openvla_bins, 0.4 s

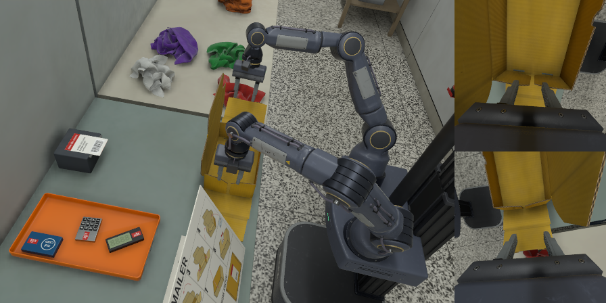R 64 -204 1299, -15 81 56, -97 -24 9, 55. L 6 83 1117, -15 66 73, 98 21 1, 49. Base. Camera 958, 11 -67 -73

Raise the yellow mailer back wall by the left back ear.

120 114 191 145 139 132 129 128 128 128 128 128 128 116 128 128 128
